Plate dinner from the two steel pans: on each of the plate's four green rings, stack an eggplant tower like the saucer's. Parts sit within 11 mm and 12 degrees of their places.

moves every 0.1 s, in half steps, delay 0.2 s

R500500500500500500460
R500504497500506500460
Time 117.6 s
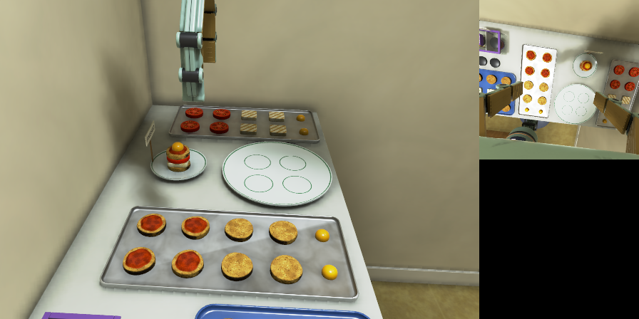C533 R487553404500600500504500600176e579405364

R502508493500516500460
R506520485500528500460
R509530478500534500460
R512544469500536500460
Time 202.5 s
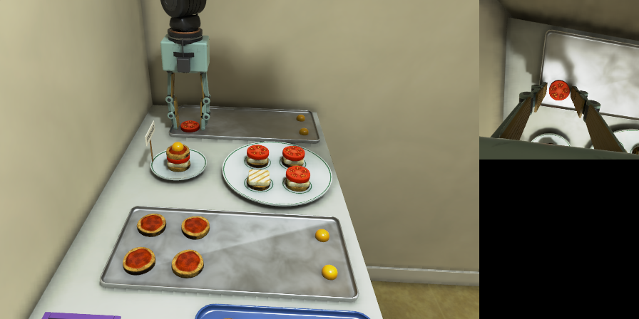C533 R469618490500600500600500499067e545469425

hold
hold
hold
hold
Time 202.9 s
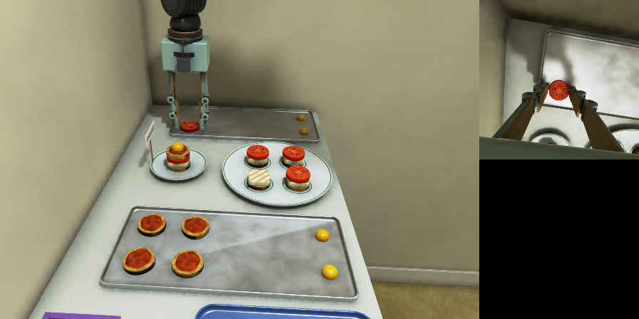C533 R469618490500600500600500499059e545469425

R500500500500500500497
hold
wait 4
R500484500
R502466496
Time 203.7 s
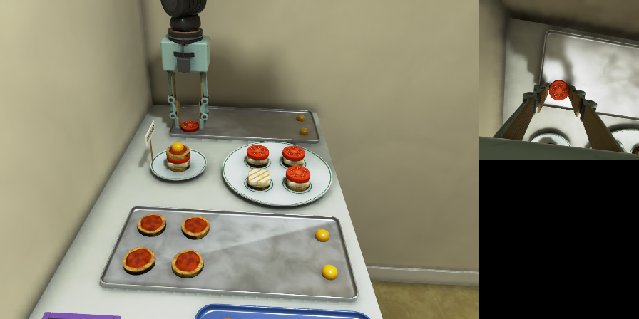C533 R469618490500600500600500499056e545469425

R514446479
R529442459
R550456433
R564478415
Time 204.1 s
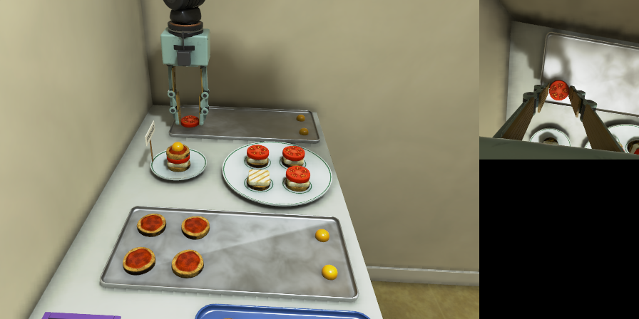C533 R469614489499600500600501499056e546464423

R571494405
R572494402
R573490403
R571492405
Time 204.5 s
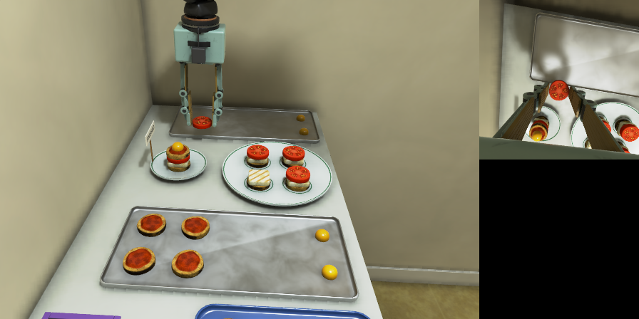C533 R482607472498600502600502499056e554447413

R572494402
R570498403
R571500405
R571500405
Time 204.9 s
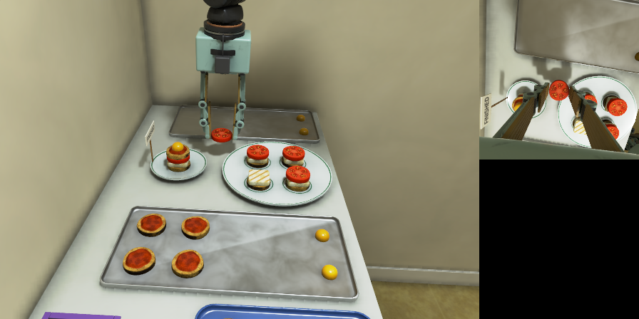C533 R496605452498600502600502499056e561433403

R570500406
R564500415
R548502434
R530502460
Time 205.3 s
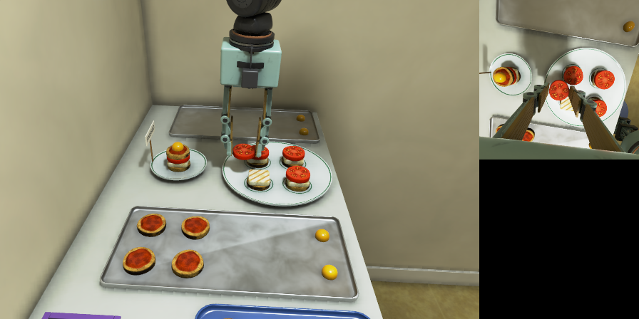C533 R510605433498600502600502499056e567423393

R514502482
R504500495
hold
hold
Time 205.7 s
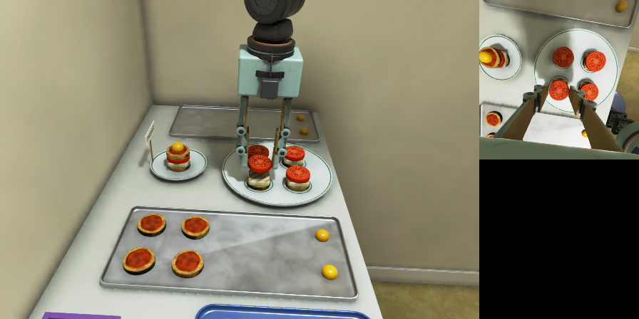C533 R518605423499600501600501499056e569419388

R500516500
R500528500499500498500
R500534500
R500526500
